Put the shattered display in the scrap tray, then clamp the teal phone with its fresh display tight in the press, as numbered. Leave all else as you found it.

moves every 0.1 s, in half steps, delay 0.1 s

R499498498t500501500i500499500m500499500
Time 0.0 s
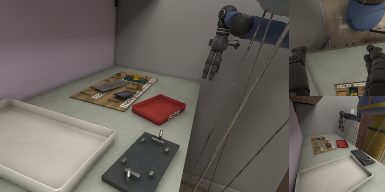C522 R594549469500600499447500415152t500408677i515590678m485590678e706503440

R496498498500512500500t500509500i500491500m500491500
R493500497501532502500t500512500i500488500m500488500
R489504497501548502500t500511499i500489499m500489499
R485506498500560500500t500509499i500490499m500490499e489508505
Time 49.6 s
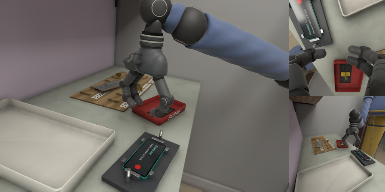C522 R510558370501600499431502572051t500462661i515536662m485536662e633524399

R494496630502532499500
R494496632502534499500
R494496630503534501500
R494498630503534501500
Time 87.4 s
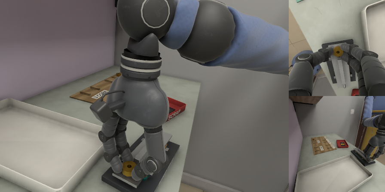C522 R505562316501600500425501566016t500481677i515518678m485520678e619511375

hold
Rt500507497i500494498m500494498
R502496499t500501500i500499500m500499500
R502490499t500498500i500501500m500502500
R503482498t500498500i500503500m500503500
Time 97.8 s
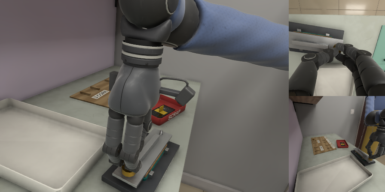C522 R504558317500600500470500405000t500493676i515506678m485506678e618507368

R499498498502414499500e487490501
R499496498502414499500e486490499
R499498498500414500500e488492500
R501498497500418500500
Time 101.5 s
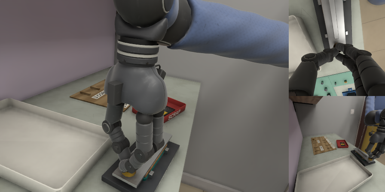C522 R503558317501600500578500438000t500493676i515506678m485506678e615505367

R504510502
R505514501
R504514500500504500500
R503516501500524500500t500504499i500497499m500497499
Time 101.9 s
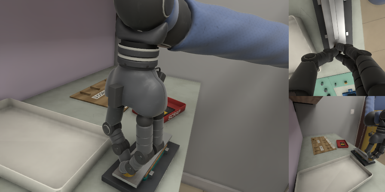C522 R503559317500600500578500438000t500493676i515505678m485506678e615505368

R504516502500550500500t500509496i500493497m500493497
R505516501500576500500t500510496i500492497m500492497
R508516502502594499500t500509496i500493497m500493497
R508516502500600500500t500509496i500493497m500493497
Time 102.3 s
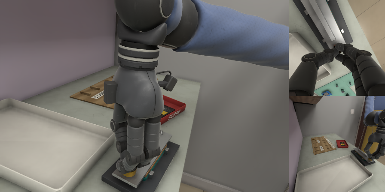C522 R503559317500600500545500411000t500494675i515505677m485505677e617507370

R509516499500600500500
R509514499500600500500t500510496m500493497
R510514497500602500500i500493497
R510514497500602500500
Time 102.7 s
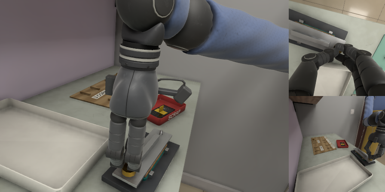C522 R504559318501600501473501404000t500495675i515504677m485505677e619510373

R509514495500602500500
R508514493500600500500t500509496
R508514493500600500500
R505514492501600502500
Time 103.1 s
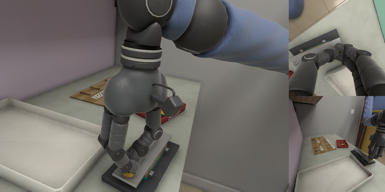C522 R505559318501600501415501448000t500495675i515504677m485505677e619511375

R505514492501602502500t500510496m500493497
R503514493499602503500i500492497
R503514493498602501500
R503514493500600500500
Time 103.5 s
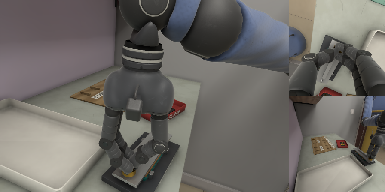C522 R505559317501600500402501521000t500495675i515504677m485505677e617510376

R500514493503600501500t500509496i500493497
R500514493503600501500m500494497
R500514496501602502500
R500514496500602500500t500510496i500492497m500492497e478474478
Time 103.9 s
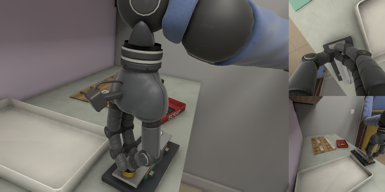C522 R505559316501600500442500582000t500495675i515505677m485505677e613507376

R498514497500602500500t500511495i500491496m500491496e475470473
R498514497503600501500
R499514498503600501500t500509496i500492497m500492497
R500514500502596499500t500510496i500491497m500491497
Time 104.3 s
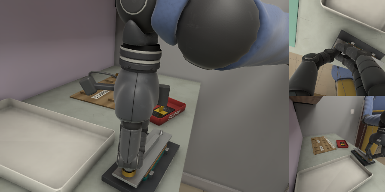C522 R504559316500600500514500599000t500496675i515505677m485505677e607501373

R500514500502592499500t500510495
R501514502500588500500t500509496e495482473
R501514502500588500500t500507496i500492497m500493497e506496480
R501514502502588499500e510500482
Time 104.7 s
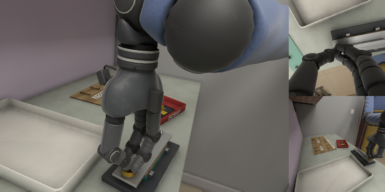C522 R503559316501600500573500569000t500496675i515505677m485505677e603495370

R503514501502588499500e510504485
R504514502501588502500t500510495i500490496m500490496e510504485
R504514502501588502500e506500482
R504514502500588500500e506498480
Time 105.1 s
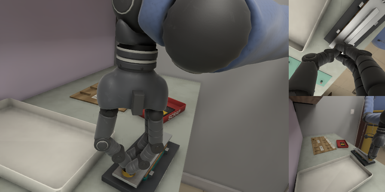C522 R503560316501600501599499510000t500496674i515505677m485506676e602495370

R504514502500578500500e510504485
R505514501500566500500e514508489
R504514500500542500500e514510489
R504514500500518500500e512506486
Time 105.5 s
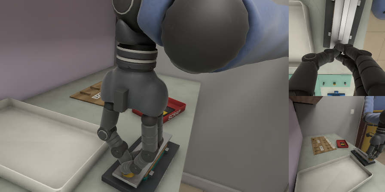C522 R503560317501600500591499459000t500496674i515504676m485505676e602495370

hold
hold
R503502498
R503492498500496500500e504506507
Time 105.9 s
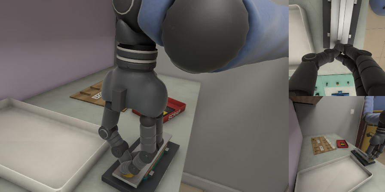C522 R503560317501600500589499455000t500496674i515504676m485505676e602495370

R503488498500476500500
R506488499500450500500i500491496
R505490497498426501500t500510496i500492497m500492497
R505494497498410501500t500509496
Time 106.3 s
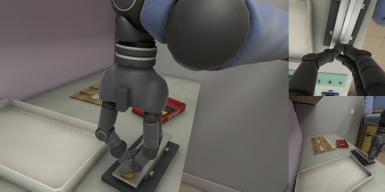C522 R503559317501600501598499480000t500496675i515504677m485505677e603498374

R504494495498402501500t500508496i500493497m500493497
R502498496500400500500t500504498i500496498m500496498
R502498496500402500500
R504498495498402501500m500497499
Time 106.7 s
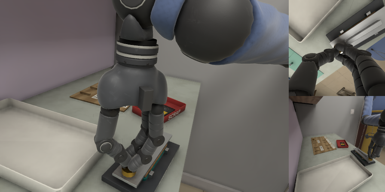C522 R503558316502600501586498551000t500495675i515505677m485505677e608503375

R505498497498402501500t500501500i500499500m500499500
R505496497498400501500t500498500i500501500m500501500
R508498498498400501500m500501500
R505498497498402501500i500501500
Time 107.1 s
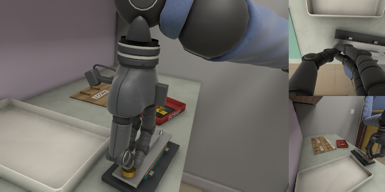C522 R504558316501600501528499596000t500494675i515506678m485506677e613507376

R506500499500402500500t500501500i500499500m500499500
R506498499500400500500
R506498499498400501500
R504496500497402499500t500499500i500501500m500499500
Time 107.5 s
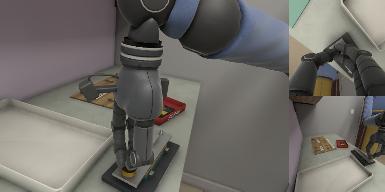C522 R505558316501600501455499589000t500494675i515506678m485506678e617510376

R505498501499402498500m500501500
R504498502500402500500m500501500
R504500502500402500500t500501500i500499500m500500499
R502498503500402500500i500499500m500499500
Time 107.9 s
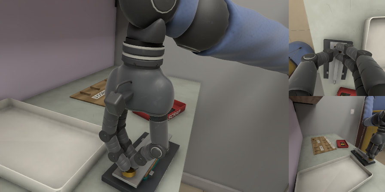C522 R505558316501600501406500535000t500493675i515506677m485506678e620511374

R502496503500400500500m500499500
R501496502500400500500
R501498502499402498500t500499500i500500499
R501498502499402498500i500500499e483480480
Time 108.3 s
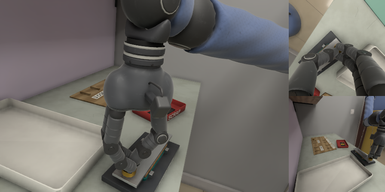C522 R505558317500600501408500461000t500494676i515506678m485506678e620510372

R500498500500408500500t500499500
R500496500500414500500t500501500i500499500e485486495
R501498502502418499500
R500496500500418500500e488492500
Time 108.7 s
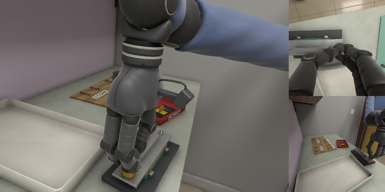C522 R505558318500600500453501412000t500493675i515506677m485506678e619508369

R499496498500416500500e489496502
R499498498500416500500
R499496498500416500500e487490501
R499496498500416500500e489492505
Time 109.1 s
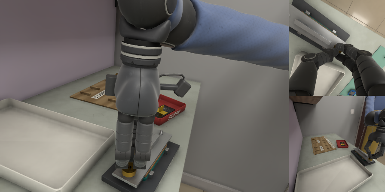C522 R504558318500600500514500401000t500493676i515506678m485506678e617507368

R501498497500414500500e487490501
R501498497500420500500e487490501
R501498497500432500500e488494503
R501498497500454500500
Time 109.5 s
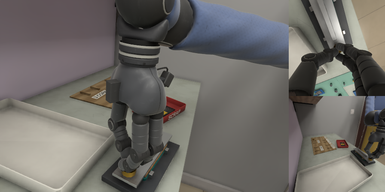C522 R503558317501600500568500427000t500493676i515506678m485506678e616506368

R501496497500480500500
R503496498
hold
R503498498
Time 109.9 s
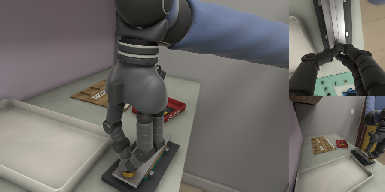C522 R503558317501600500578499438000t500493676i515506678m485506678e616505367

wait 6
R502502499
R502508499
R503514501
R504514500500504500500
